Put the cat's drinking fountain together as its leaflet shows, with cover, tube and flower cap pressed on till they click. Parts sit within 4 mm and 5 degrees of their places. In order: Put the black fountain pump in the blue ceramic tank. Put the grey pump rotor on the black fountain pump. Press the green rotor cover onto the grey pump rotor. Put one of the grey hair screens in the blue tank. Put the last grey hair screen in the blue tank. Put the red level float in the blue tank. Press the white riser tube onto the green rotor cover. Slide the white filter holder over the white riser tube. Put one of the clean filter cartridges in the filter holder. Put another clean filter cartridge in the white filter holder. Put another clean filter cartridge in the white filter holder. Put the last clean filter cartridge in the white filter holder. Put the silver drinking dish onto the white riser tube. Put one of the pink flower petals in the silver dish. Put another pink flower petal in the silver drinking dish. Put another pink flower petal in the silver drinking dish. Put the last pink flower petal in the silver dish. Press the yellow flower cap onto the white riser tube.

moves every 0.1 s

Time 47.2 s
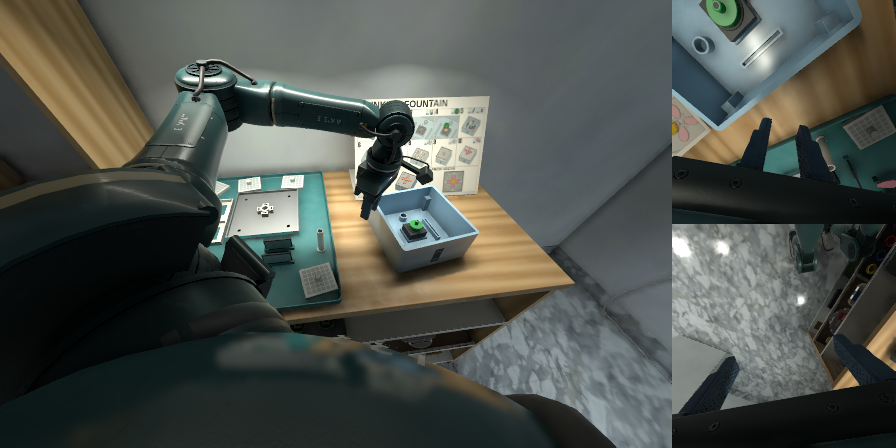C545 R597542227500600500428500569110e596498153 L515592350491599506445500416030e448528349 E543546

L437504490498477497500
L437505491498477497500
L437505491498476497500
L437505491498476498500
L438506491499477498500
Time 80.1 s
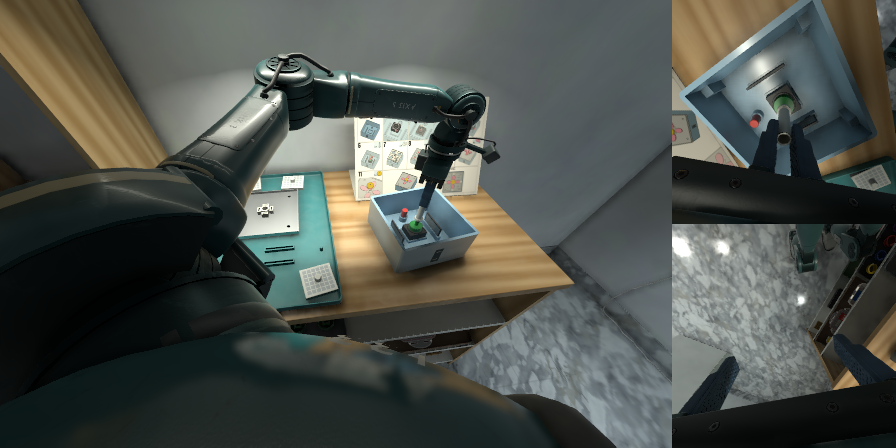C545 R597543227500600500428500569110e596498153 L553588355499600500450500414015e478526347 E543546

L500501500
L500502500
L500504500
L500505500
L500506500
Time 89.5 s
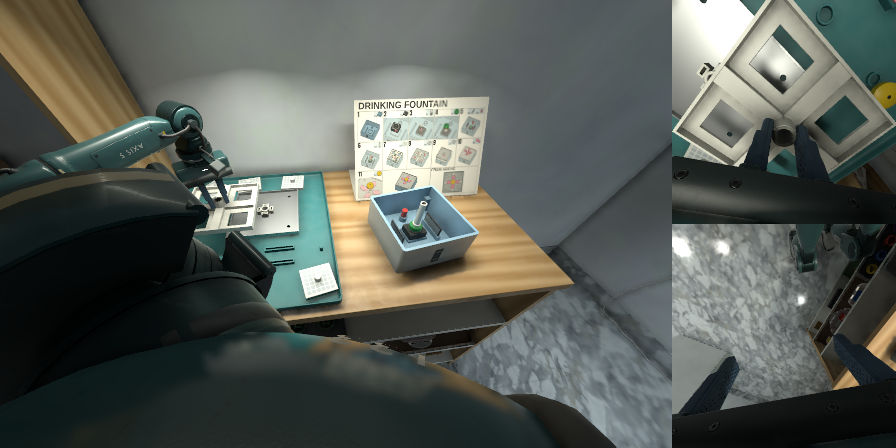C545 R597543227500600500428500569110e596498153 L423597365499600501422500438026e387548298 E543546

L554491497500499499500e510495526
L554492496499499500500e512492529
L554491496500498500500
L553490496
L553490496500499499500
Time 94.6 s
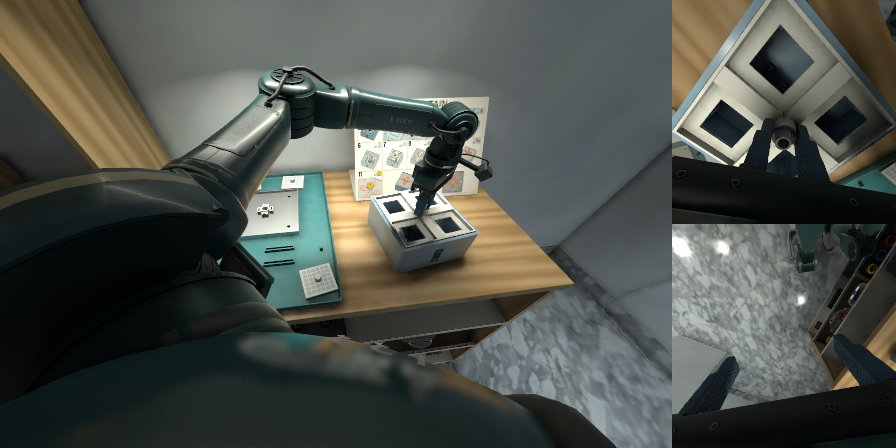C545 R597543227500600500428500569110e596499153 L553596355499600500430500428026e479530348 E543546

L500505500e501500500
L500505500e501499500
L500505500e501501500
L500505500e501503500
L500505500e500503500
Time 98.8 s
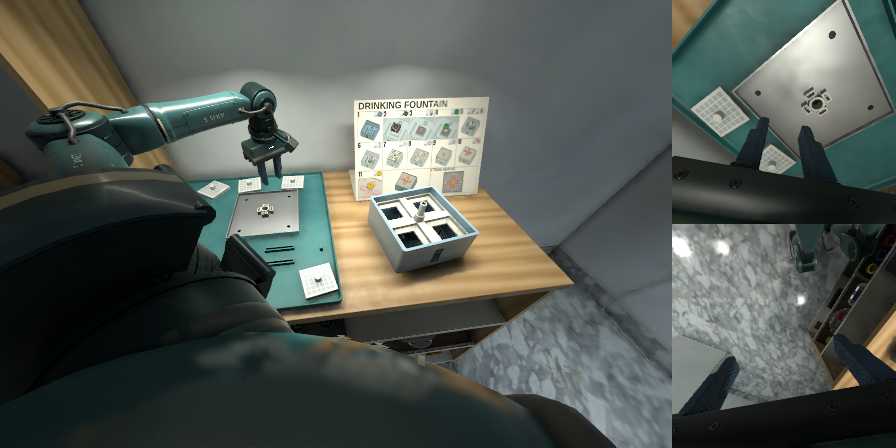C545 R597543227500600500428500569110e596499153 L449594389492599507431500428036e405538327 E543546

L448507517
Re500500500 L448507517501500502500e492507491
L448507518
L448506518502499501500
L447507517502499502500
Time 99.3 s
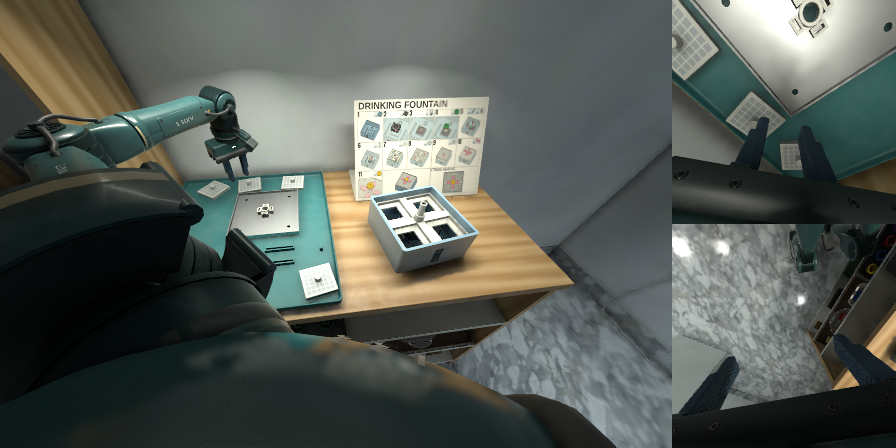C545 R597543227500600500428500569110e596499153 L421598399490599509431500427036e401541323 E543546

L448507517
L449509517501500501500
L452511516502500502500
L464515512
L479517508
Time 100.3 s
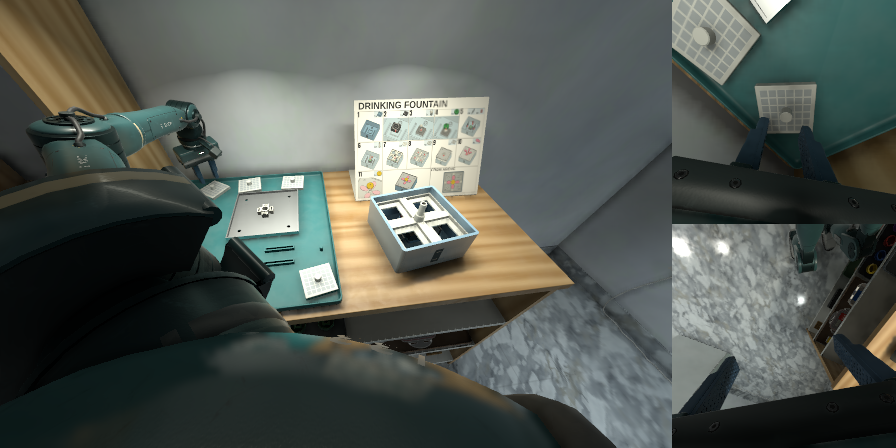C545 R597543227500600500428500569110e596499153 L393607408487598512432500427036e405539327 E543546

L499516499500499500500
L500518499
L500515499
L500509500
hold
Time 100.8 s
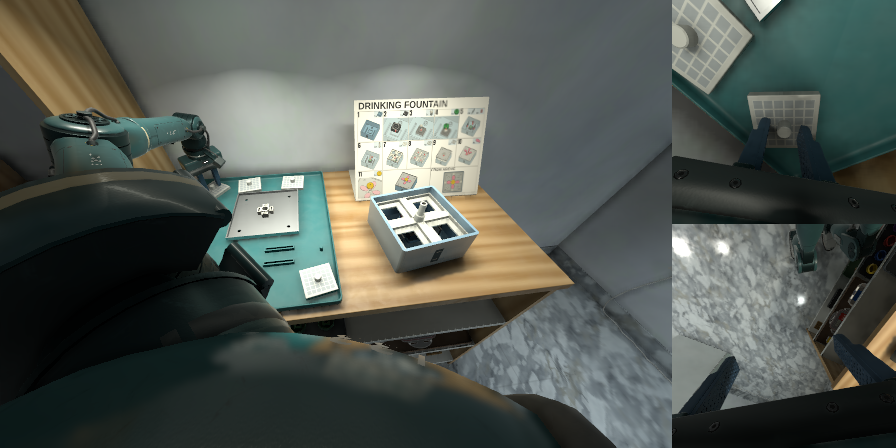C545 R597543227500600500428500569110e596499153 L393614408487598512432500426033e406540329 E543546

hold
hold
L500500499500500500468
hold
L500500500
hold
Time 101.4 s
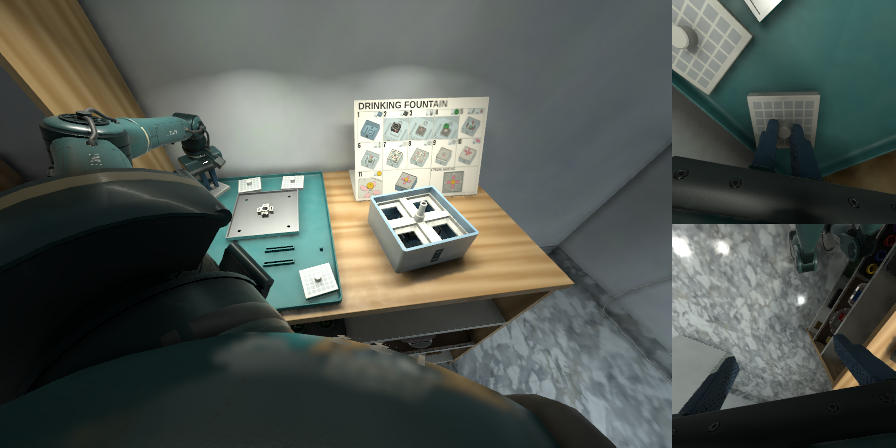C545 R597543227500600500428500569110e596499153 L393614408487598512432500426015e406540329 E543546

hold
hold
L500493500
L500481500
L509472497500499500500
L525471492500497500500
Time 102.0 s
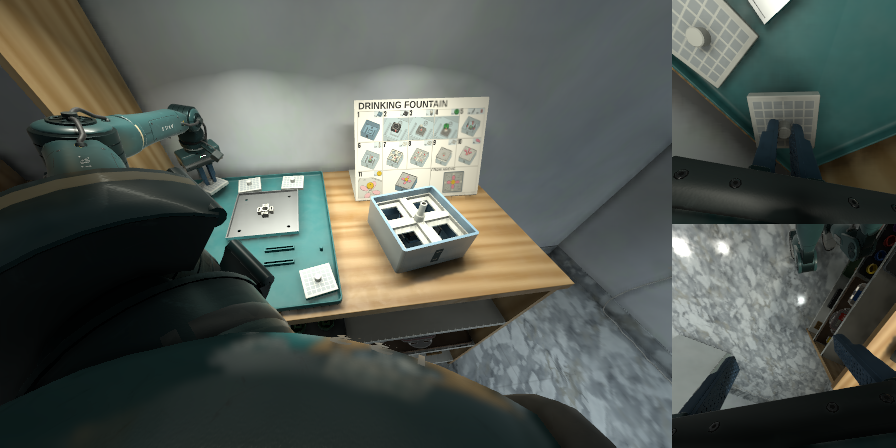C545 R597543227500600500428500569110e596499153 L394607407487598512433500426015e404539326 E543546

L539475488500495500500e489504486
L547483484500494500500e492505490
L551490483500494500500e496504494
L552493482500494500500
L552493482499493500500
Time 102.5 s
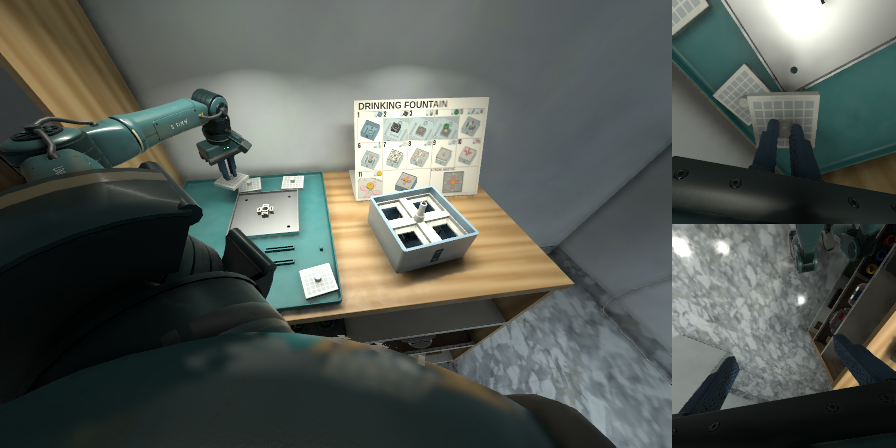C545 R597543227500600500428500569110e596499153 L418598399485598511440500420015e400541322 E543546

L552492481499493499500
L553492481499494499500
L553493482500494499500
L553493482500494500500
L552493482499493500500
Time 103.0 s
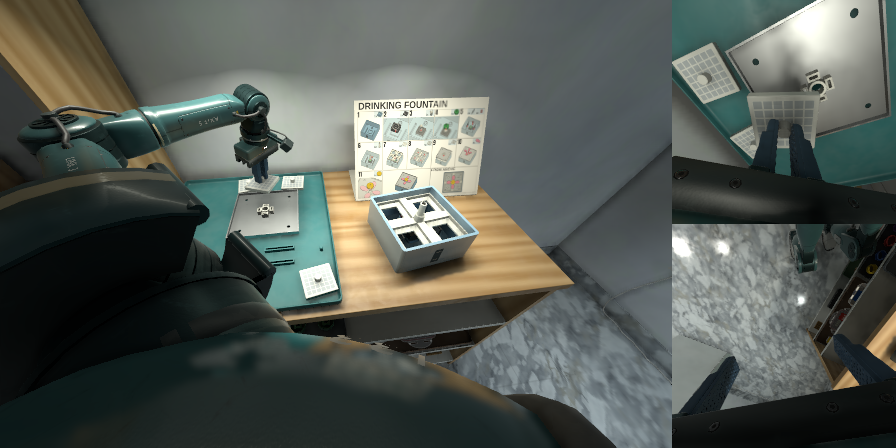C545 R597543227500600500428500569110e596499153 L446594389484598509451500413015e405539327 E543546

L552492482499493500500
L552492482500494499500
L552492482500494499500
L552492482500493500500e530487520
L552492482500493500500e533485520
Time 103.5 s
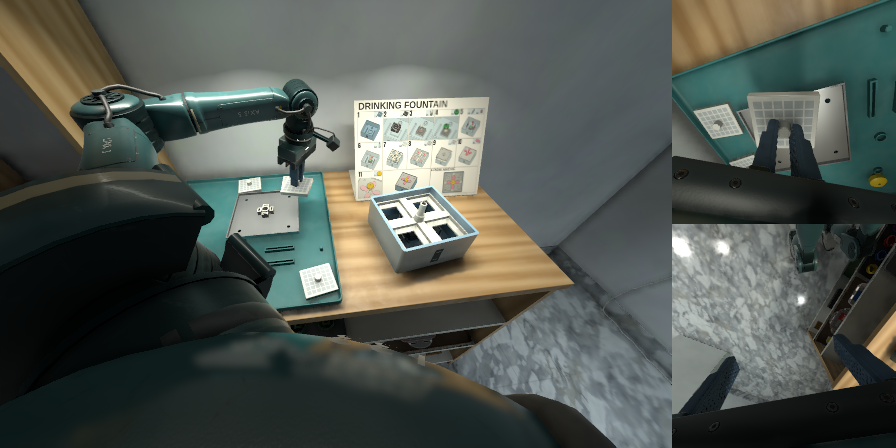C545 R597543227500600500428500569110e596499153 L474590379483598507462500408015e418534338 E543546

L552491483500494500500
L552492483500494499500
L552492482500493499500
L551492482500493500500
L552492482499494500500
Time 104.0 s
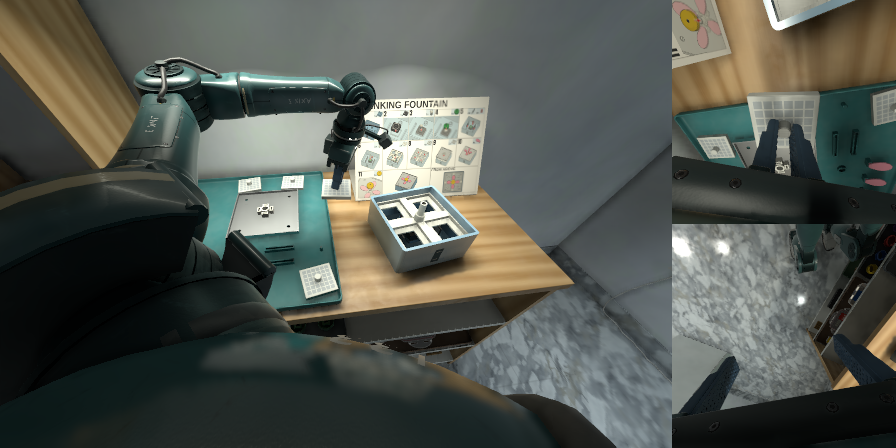C545 R597543227500600500428500569110e596498153 L501586370483598505473500404015e438528347 E543546

L552492482500494500500e546489508
L552492483500494499500e547489505
L552491483500494499500e548491502
L552492482500494500500e549493499
L551492482500494500500
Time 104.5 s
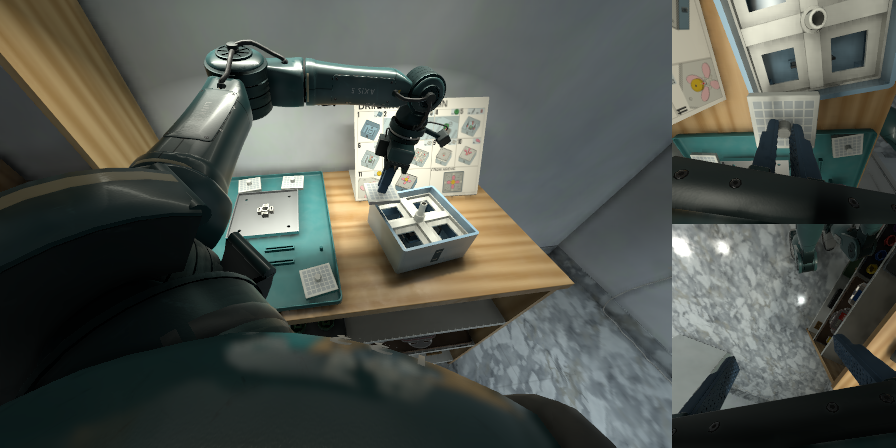C545 R597543227500600500428500569110e596499153 L529582360482598503484500401015e464523349 E543546

L552492482500493499500
L552492482501493499500
L552492482501494500500
L552495483500494500500
L551500483500494499500
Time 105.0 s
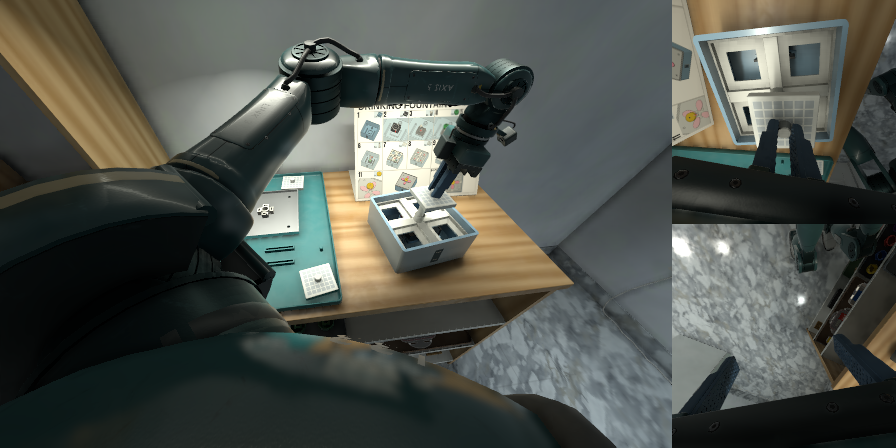C545 R597543227500600500428500569110e596499153 L557578350482598500497500400015e492522342 E543546

L540515486500495499500
L521535493
L506545499
L500539501
L500525500
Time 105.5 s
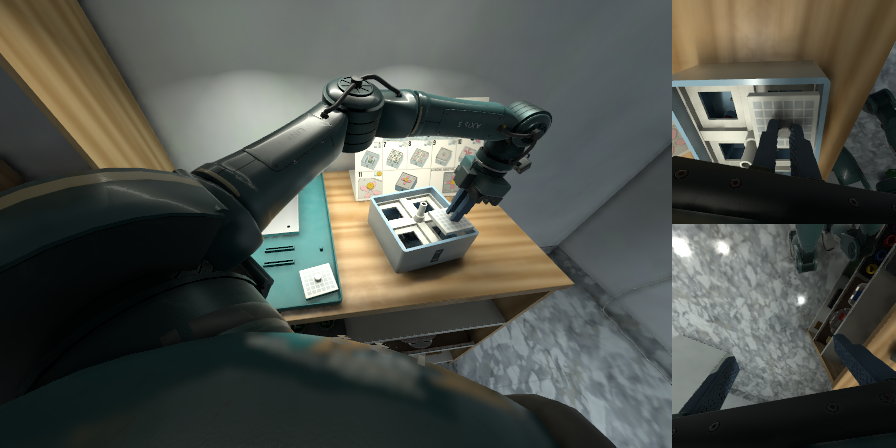C545 R597543227500600500428500569110e596499153 L568593346482598499501500400015e503531337 E543546

L500511500
L500502500
hold
hold
L500501500
L500503501
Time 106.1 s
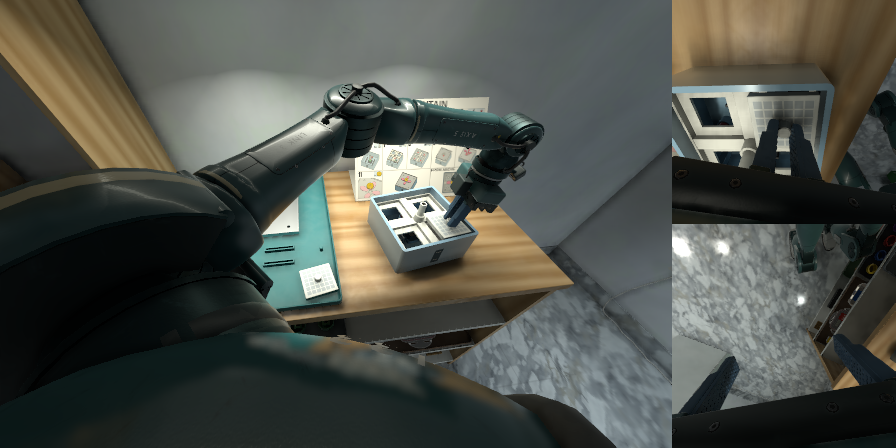C545 R597543227500600500428500569110e596499153 L568596346483598500501500400015e503533337 E543546

L500504501
L500505500
L500506499
L500506500
L500505500501500500500
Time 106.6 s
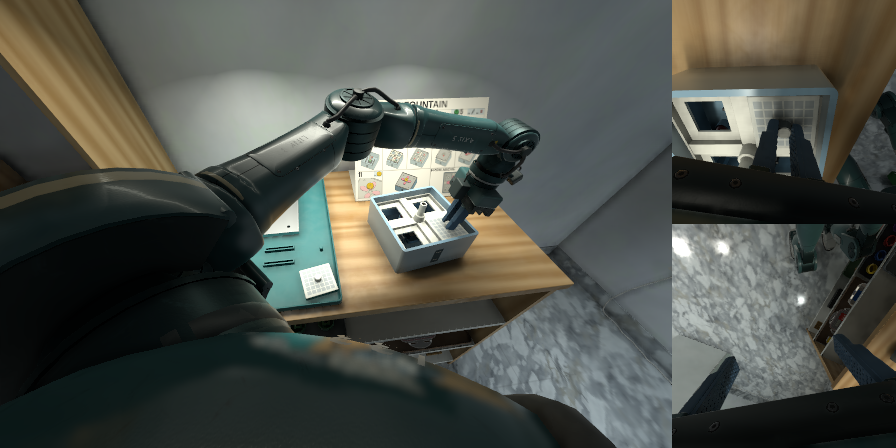C545 R597543227500600500428500569110e596499153 L568599346483598499501500400015e503534337 E543546

L500505500
L500504500
hold
hold
L500501500500500500517
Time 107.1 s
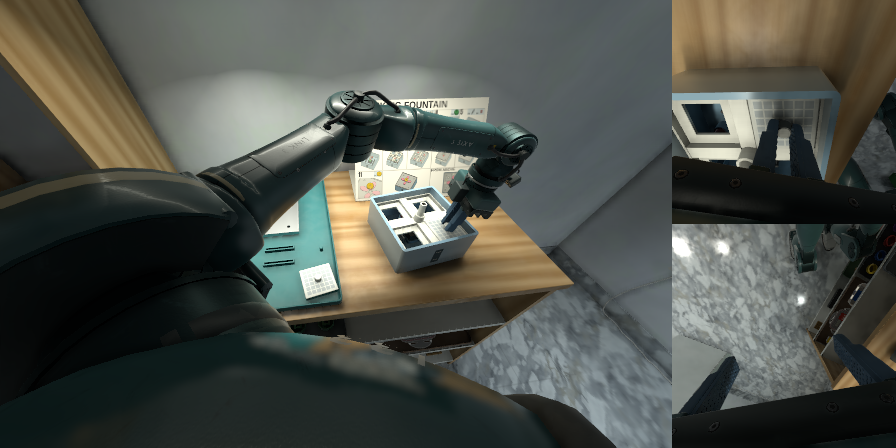C545 R597543227500600500428500569110e596499153 L568601347483598500501500400015e504535337 E543546

hold
hold
hold
hold
hold
L500493500
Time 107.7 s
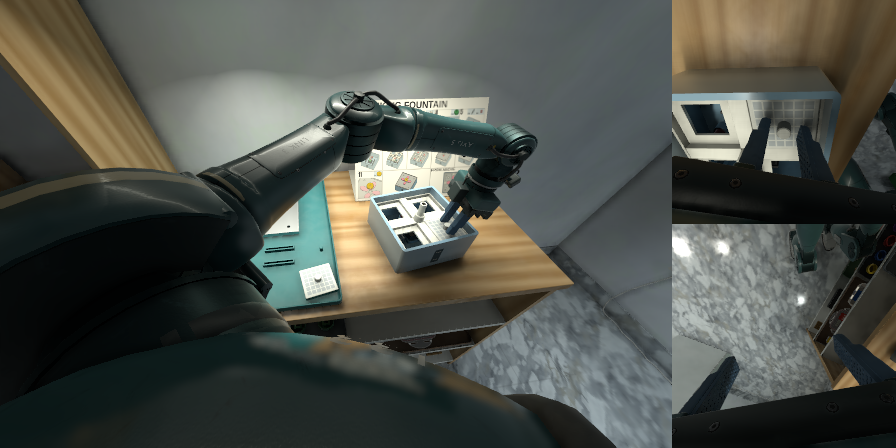C545 R597543227500600500428500569110e596499153 L568601347483598500501500400032e504535337 E543546

L500481500
L493470503500501500500
L480465509500504500500
L467470516500507500500e466478516
L457481520500508501500
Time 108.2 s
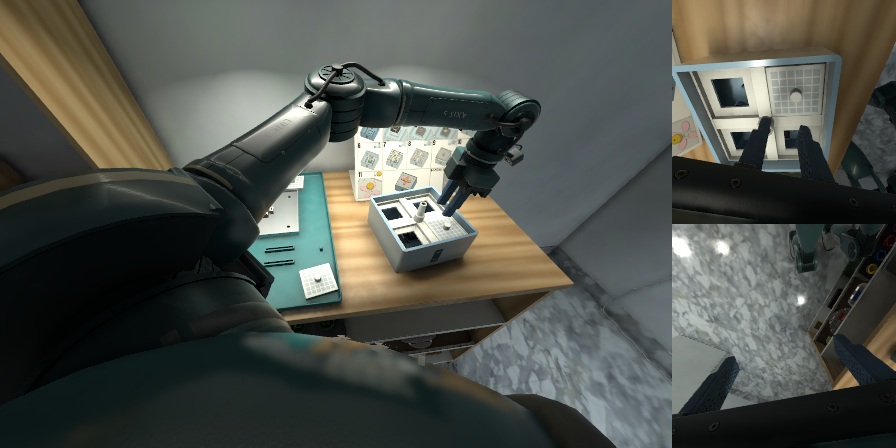C545 R597543227500600500428500569110e596499153 L560587350483599502496501400032e495526341 E543546

L452492522499509501500
L450500523499510500500
L450504522500511500500
L451505522500510501500
L451506522500510501500
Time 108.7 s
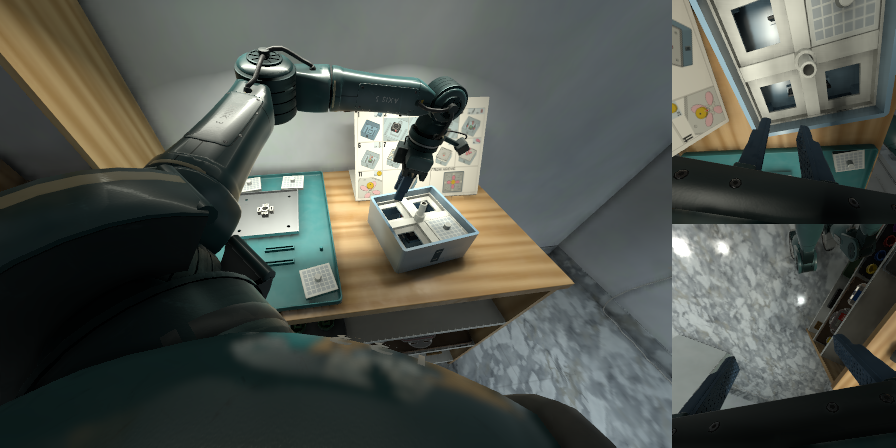C545 R597543227500600500428500569110e596499153 L534586362483598505477501403032e469525349 E543546

L451507523500510500500
L451507523500510500500
L451507522499510501500
L451507522499510501500e460504495
L451507522500510500500e459503492
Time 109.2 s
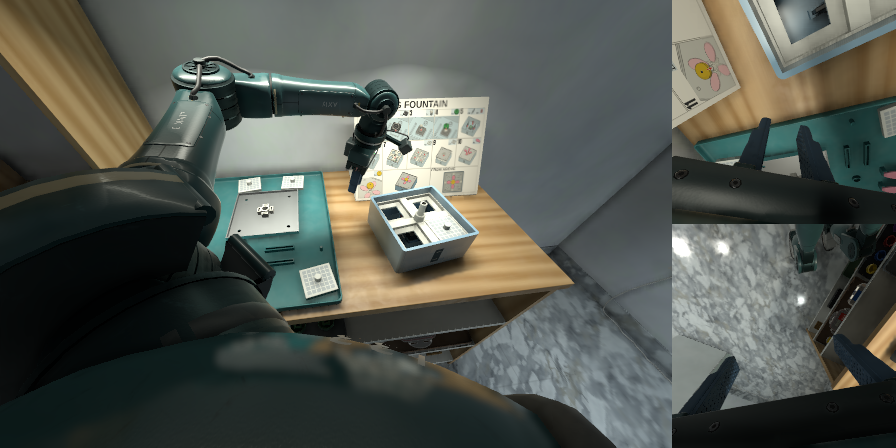C545 R597543227500600500428500569110e596499153 L508590374484598507459500409032e445528348 E543546

L451507523500510500500
L451507522500510500500
L451507523500510500500
L451506522500510501500
L451506522500510501500
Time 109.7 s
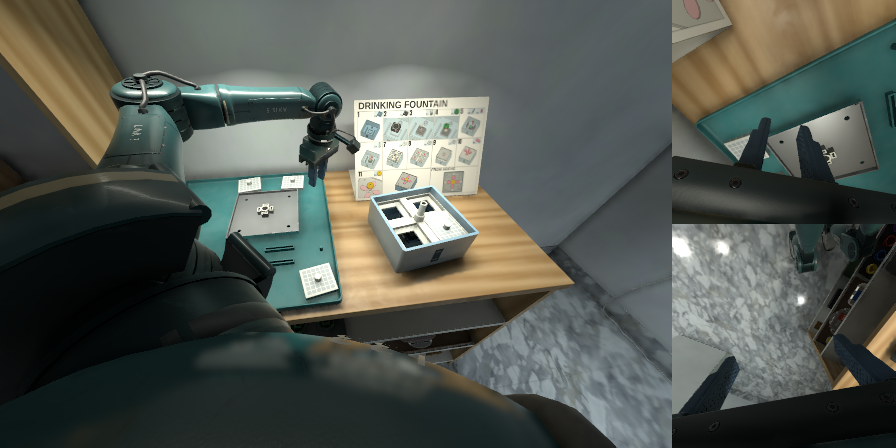C545 R597543227500600500428500569110e596499153 L482593386486598510443500418032e425532342 E543546

L452507523500510500500
L452507523500510500500
L451507523501510500500
L451507522501510500500
L451507522500510501500
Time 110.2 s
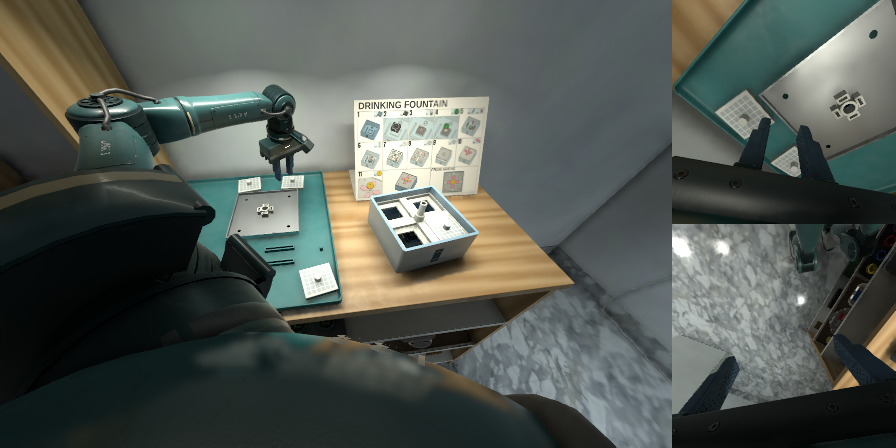C545 R597543227500600500428500569110e596499153 L456597399488598513429500430032e413536335 E543546

L452506522500510501500
L451507523500511500500
L451508522500511500500
L452510521500510500500
L460513518501508500500
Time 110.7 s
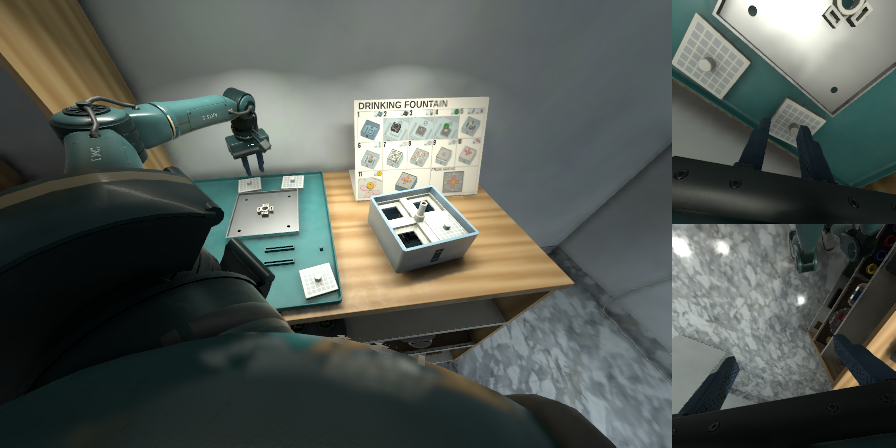C545 R597543227500600500428500569110e596499153 L430601410490599514417500444032e410538332 E543546

L474516513501506501500
L487514507
L495507503
L499502500
hold
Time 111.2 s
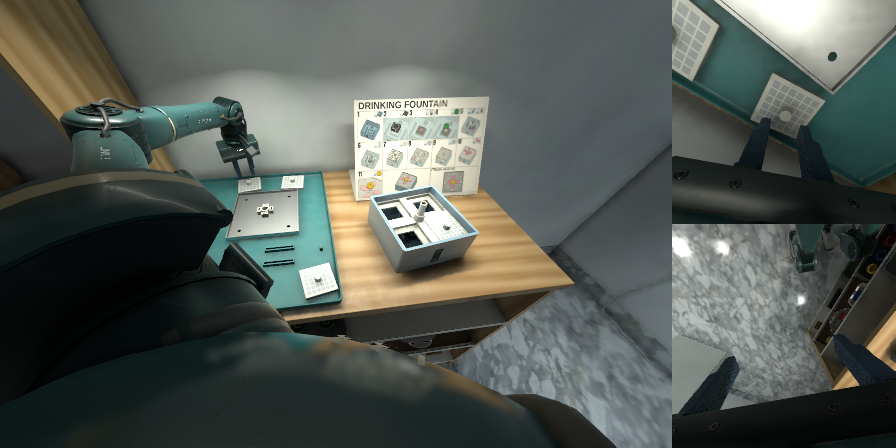C545 R597543227500600500428500569110e596499153 L422606414490598515414500449032e411538333 E543546

L500500500
L500504500
L500512499500501499500
L500517499
L500518499
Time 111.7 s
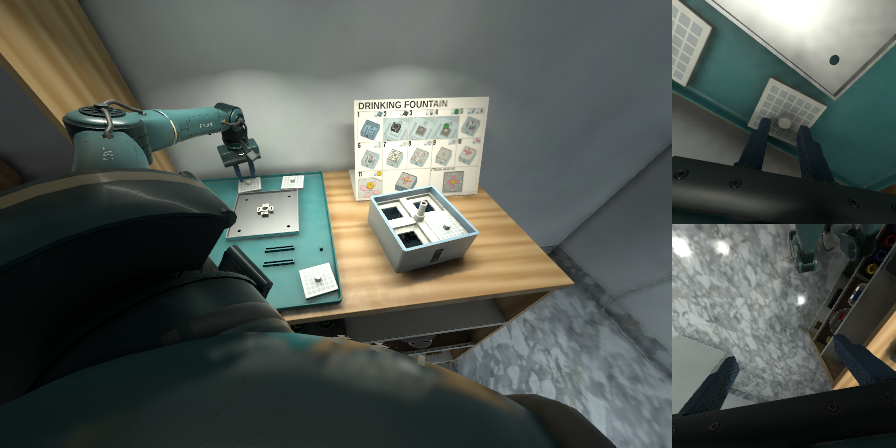C545 R597543227500600500428500569110e596498153 L422611414491598515414500450032e412539334 E543546

L501513499
L501506500
hold
L500500500
hold
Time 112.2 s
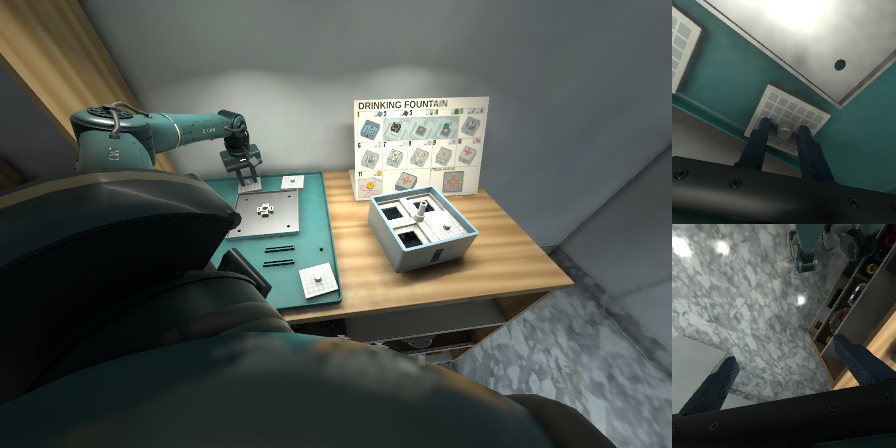C545 R597543227500600500428500569110e596498153 L423614414491598515414500450032e412539334 E543546

L500500500500500500468
hold
hold
hold
hold
hold
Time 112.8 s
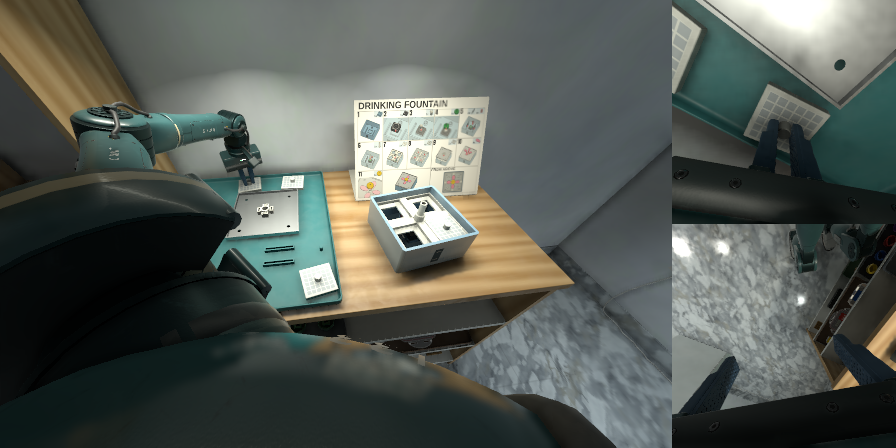C545 R597543227500600500428500569110e596498153 L423614414491598515414500450015e412539334 E543546

L500493500
L500481500
L508472497
L522468493
L536473489
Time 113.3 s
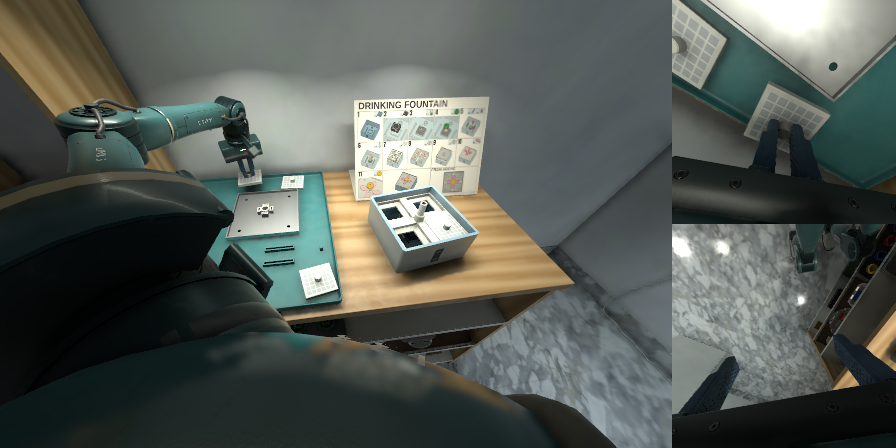C545 R597543227500600500428500569110e596498153 L427604412491598516414501450015e410538332 E543546

L545481487
L550488485
L552490484499500500500
L552491484
L551491485
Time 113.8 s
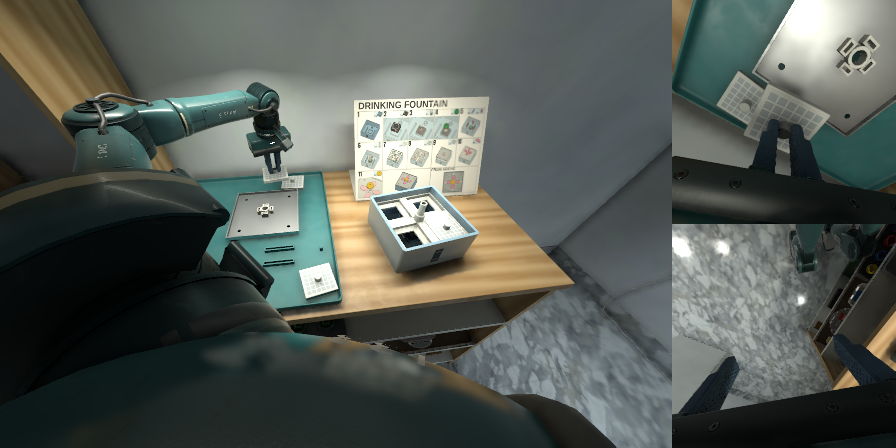C545 R597543227500600500428500569110e596498153 L453596404491598515414500450015e413537335 E543546

L551491485
L551490484e521492512
L551490484
L551490484
L551491484
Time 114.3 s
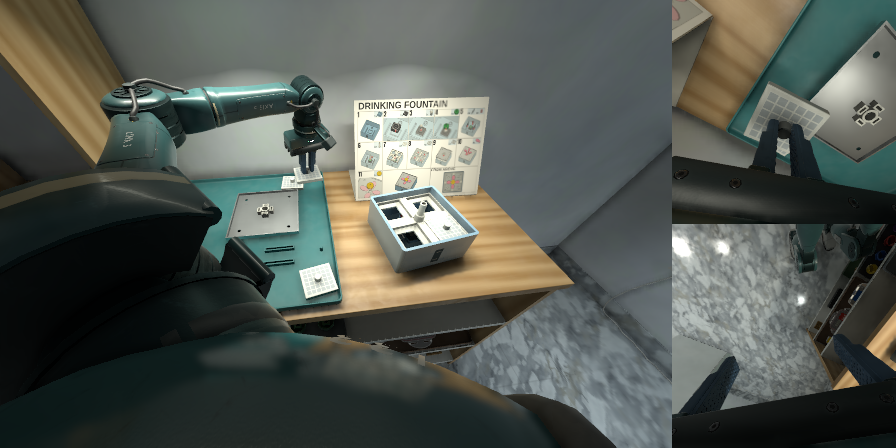C545 R597543227500600500428500569110e596498153 L480591396491598515414500449015e425534342 E543546

L552490484
L552490485
L551491485
L551490485
L551490484e539490507
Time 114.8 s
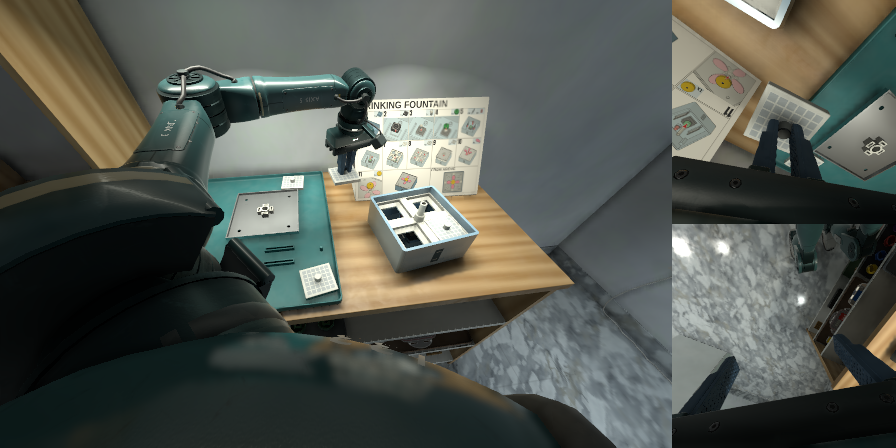C545 R597543227500600500428500569110e596498153 L507586387491598515414500449015e443531348 E543546

L551490484
L551490484
L551491485
L551491485
L551490484
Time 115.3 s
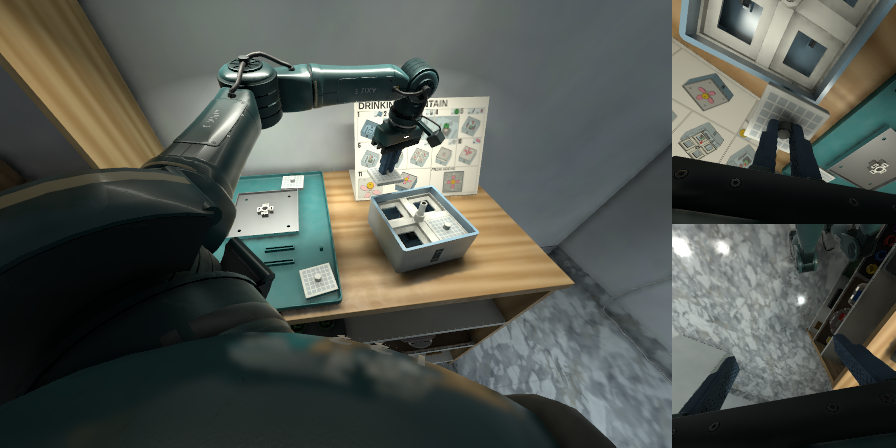C545 R597543227500600500428500569110e596498153 L534581379491599515414499449015e467527349 E543546

L552490484
L551493485
L550499485
L539515488
L521535493
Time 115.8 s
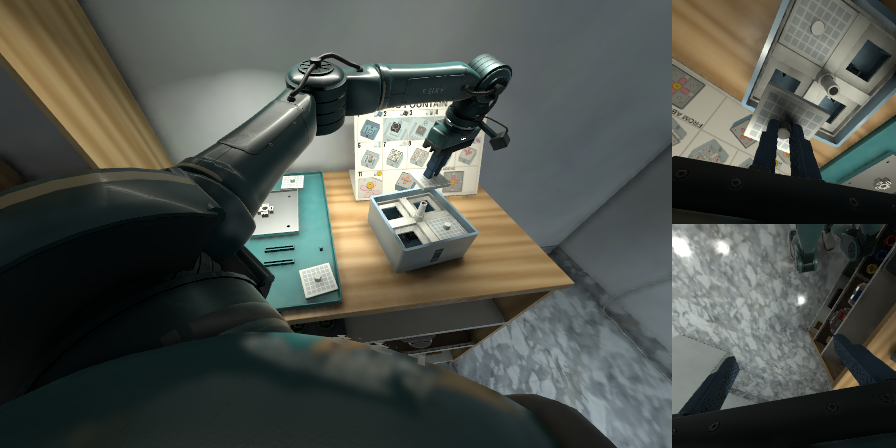C545 R597543227500600500428500569110e596498153 L560580371491599515414499450015e492527343 E543546

L506544499
L500538501
L499524500
L499510500
hold
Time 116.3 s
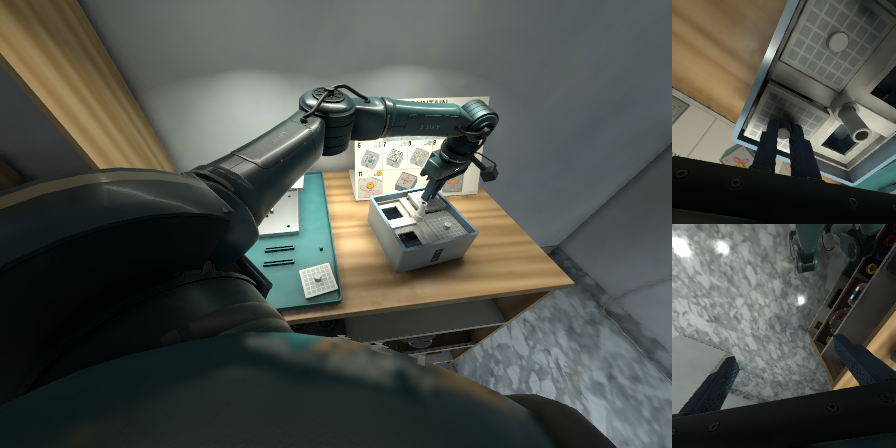C545 R597543227500600500428500569110e596498153 L561596370491599515414500450015e494535342 E543546

hold
hold
L500501500500499501500
L500502500501499501500
L500504500
L500505500
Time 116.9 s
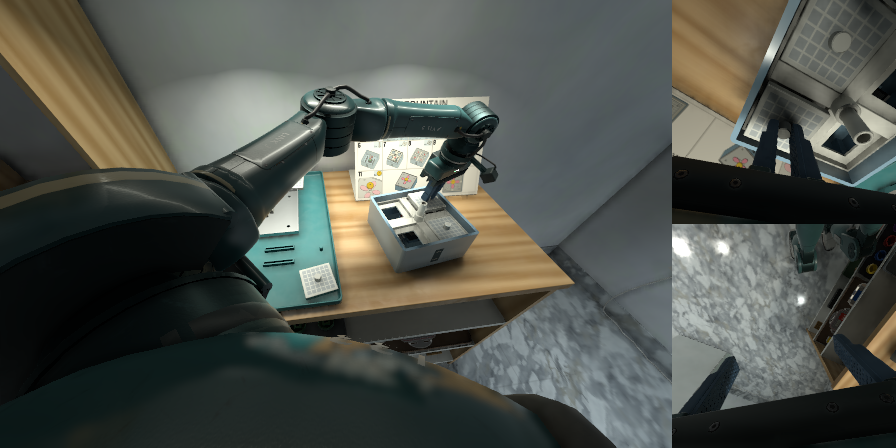C545 R597543227500600500428500569110e596498153 L561597370490598516414500449015e494535342 E543546

L500506500
L500506500
L500505500
L500505500
L500504500
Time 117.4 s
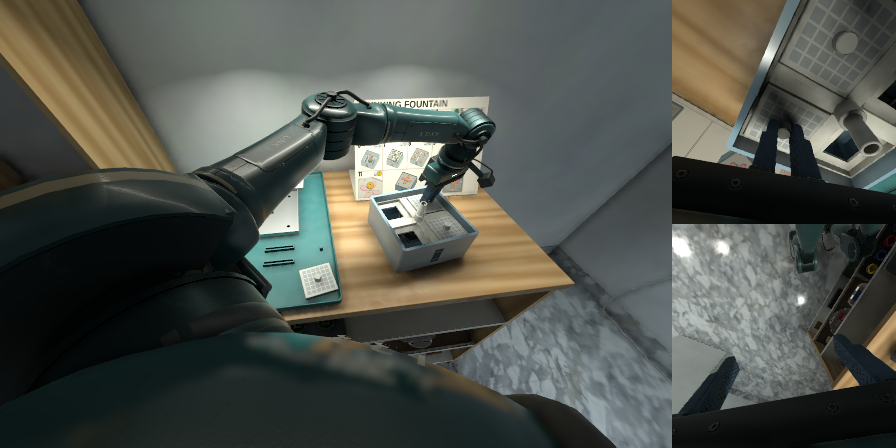C545 R597543227500600500428500569110e596498153 L561600370490598516414500449015e494537342 E543546

hold
hold
L500501500500500500517
hold
hold
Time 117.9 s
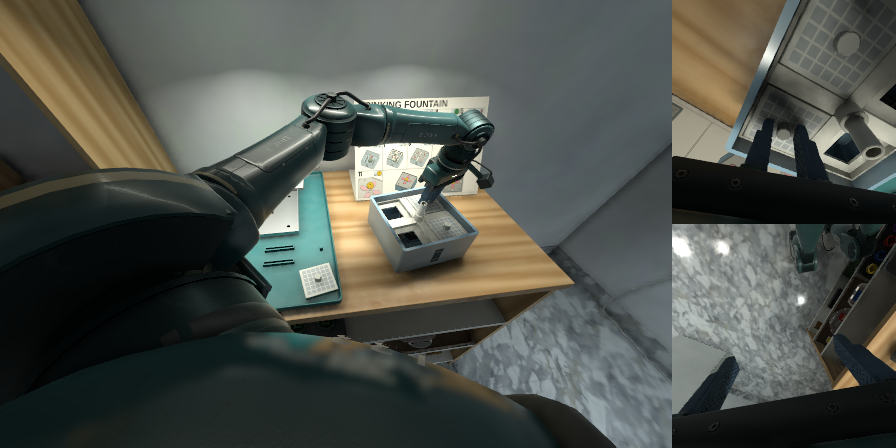C545 R597543227500600500428500569110e596498153 L561601370491598516414500449029e494537342 E543546

hold
hold
hold
L500493500
L500481500
L493472503
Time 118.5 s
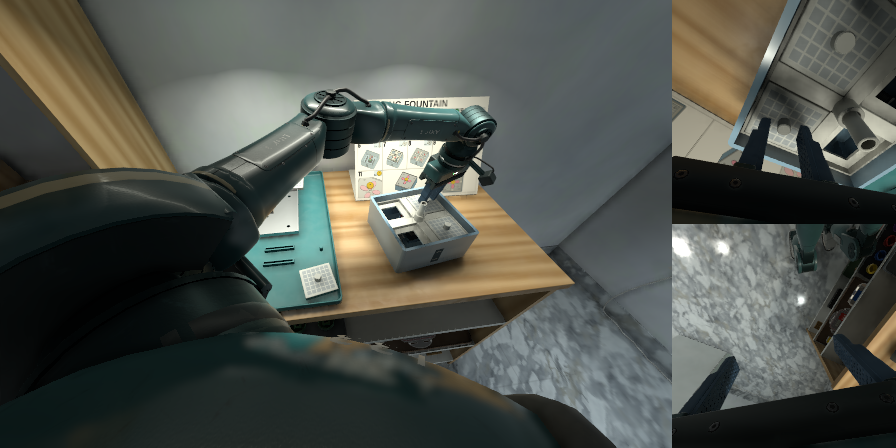C545 R597543227500600500428500569110e596498153 L561597370491598516414500449032e494535342 E543546

L479471509
L465478516500499500500
L457489521e460491513
L453496522e457493511
L451499522
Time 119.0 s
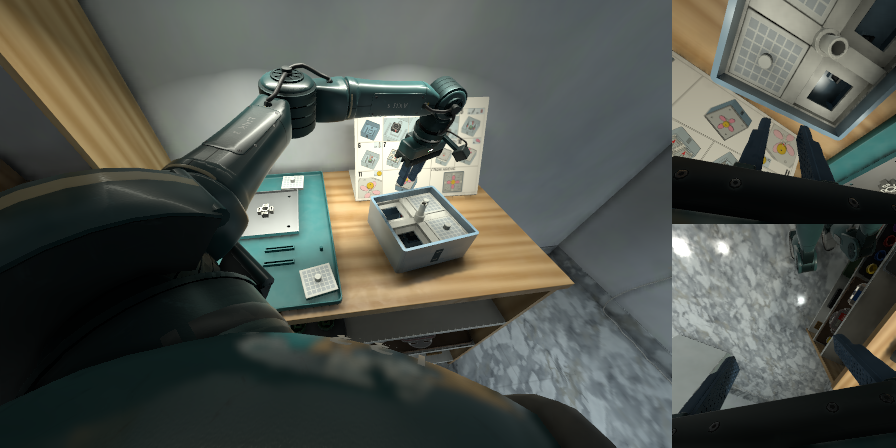C545 R597543227500600500428500569110e596499153 L544588379491598516414500448032e477529348 E543546

L451500522499499500500
L451499523
L452499523
L452499522
L452501522500499501500
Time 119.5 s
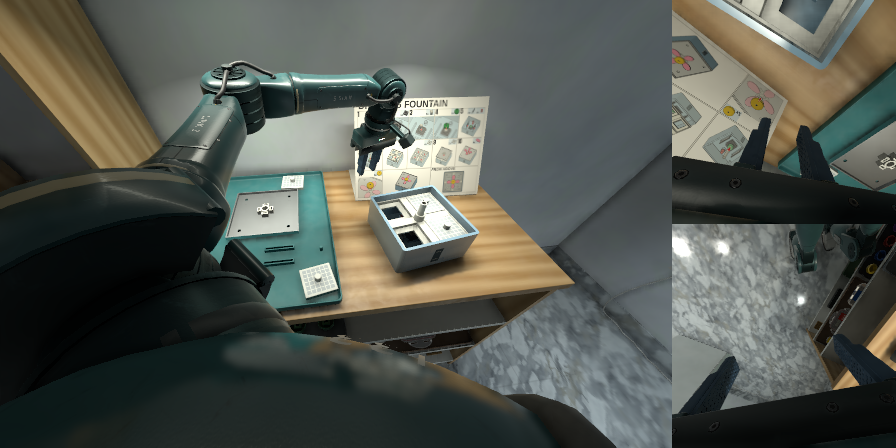C545 R597542227500600500428500569110e596498153 L518587391491598515415500448032e455530350 E543546

L451504522
L452508522
L452512522500499500500
L453513522
L453513522
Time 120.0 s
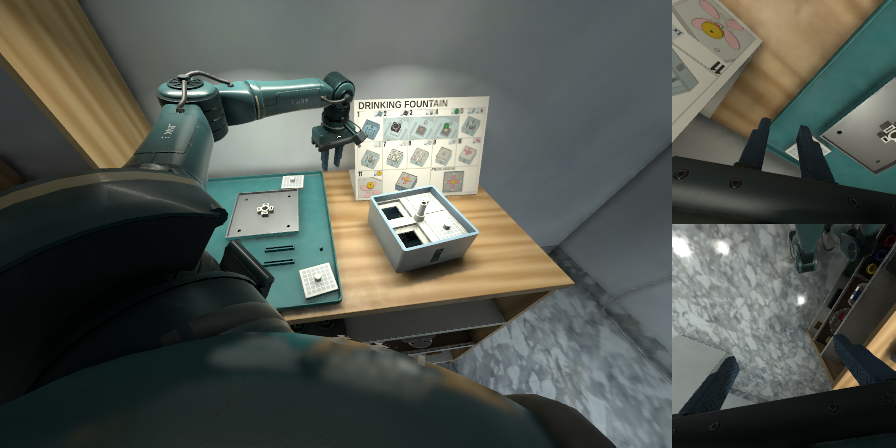C545 R597542227500600500428500569110e596498153 L492592403490598515416500446032e439533347 E543546

L453514521
L453514521500499500500e483503494
L454515521e487501495
L455516521e491503497
L462518518e494507498
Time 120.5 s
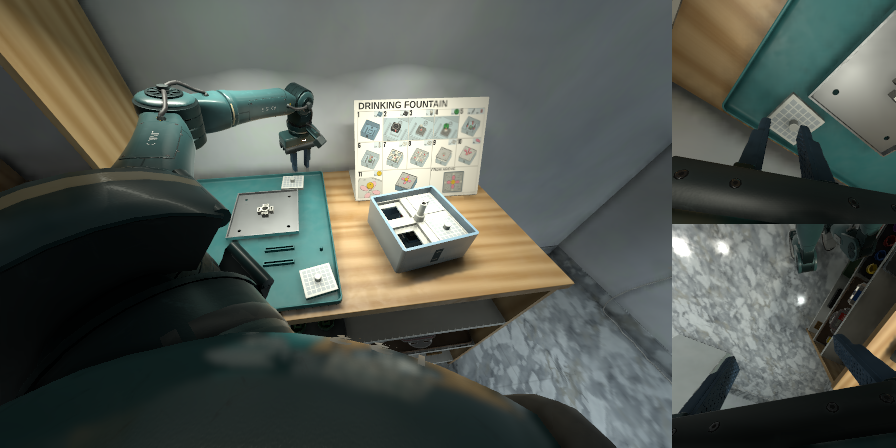C545 R597543227500600500428500569110e596499153 L467600414490598514416500445032e430536345 E543546

L475520511
L487516506
L495508503
hold
hold
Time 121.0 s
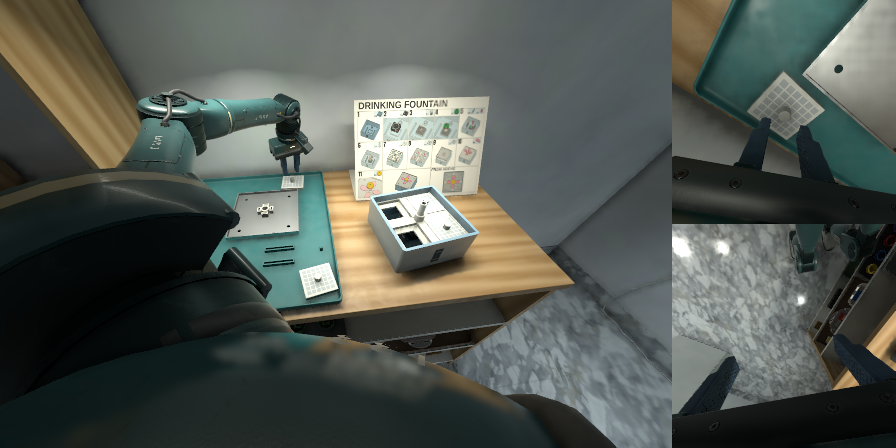C545 R597543227500600500428500569110e596498153 L460606418490598515416500445032e430538344 E543546

hold
L501508499500499500500
L501516499
L500519500
L500516500
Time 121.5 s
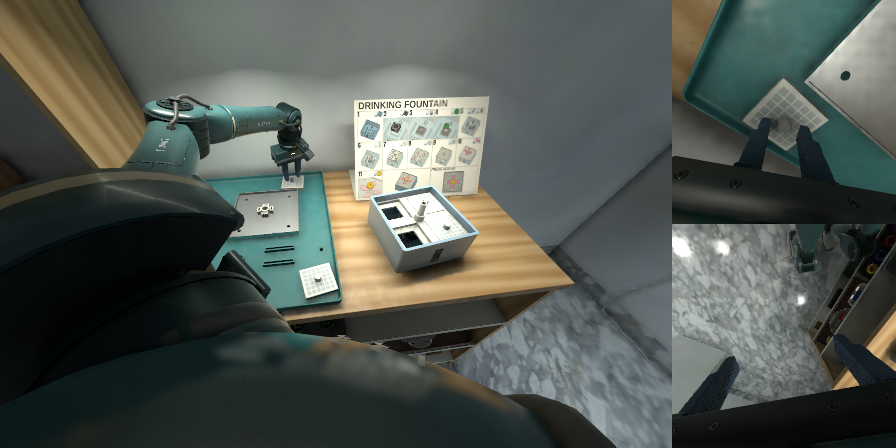C545 R597543227500600500428500569110e596498153 L460612418490598514417500445032e431540345 E543546

L500509500
L500503500
hold
hold
L500500500500500500468
hold
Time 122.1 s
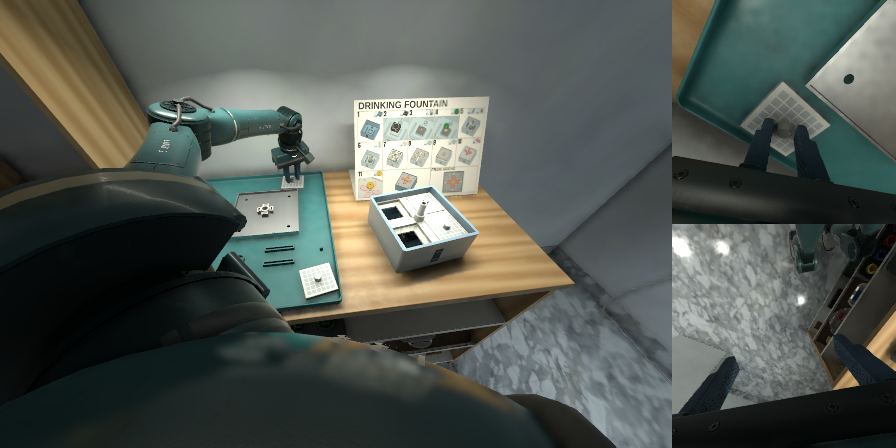C545 R597543227500600500428500569110e596498153 L460614418490598514417500445021e432540345 E543546

hold
hold
hold
hold
L500493500
L500480500
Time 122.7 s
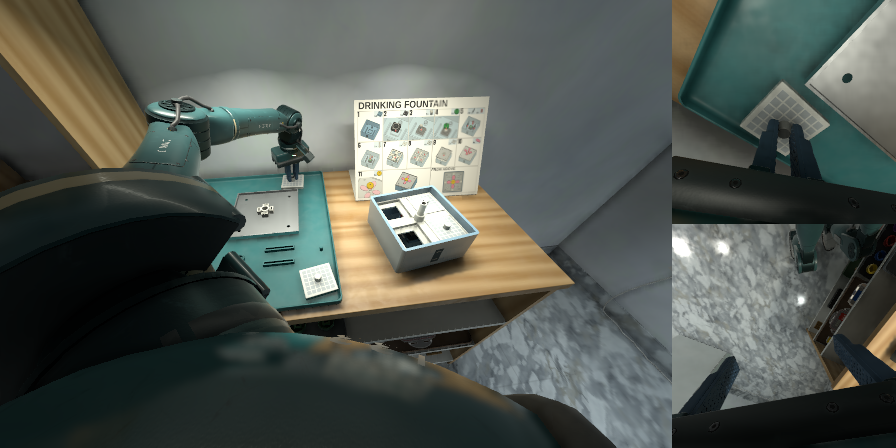C545 R597543227500600500428500569110e596498153 L460612417490598514417500445015e431540345 E543546

L507471494
L518468482500501500500
L527473472500503500500
L534481465500504500500
L538488462499504500500
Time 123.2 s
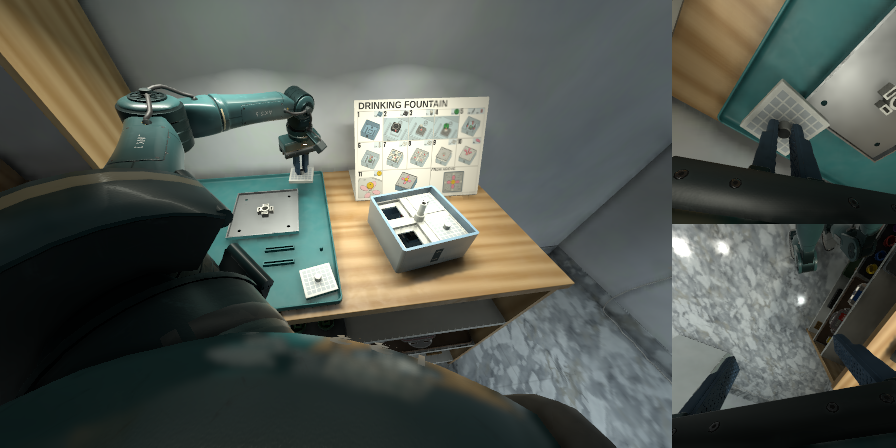C545 R597543227500600500428500569110e596498153 L473598405491598516414500448015e426536342 E543546

L539490461499503500500
L539491460499503500500e505495502
L539490460500504500500e509493504
L539490461500504500500
L539490461499504500500
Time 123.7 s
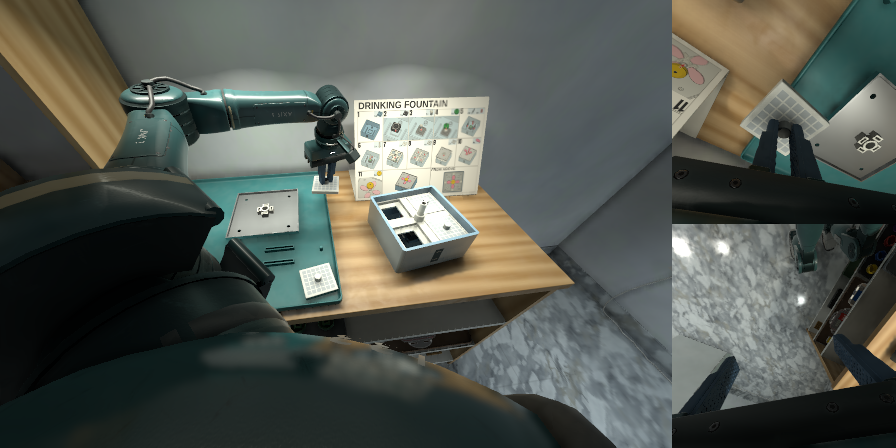C545 R597543227500600500428500569110e596498153 L493593384492598516411500454015e428534344 E543546

L538490461499504500500
L539490461499504500500
L539490461500504500500
L539491461500503500500e529492508
L538491461500503500500e531491507
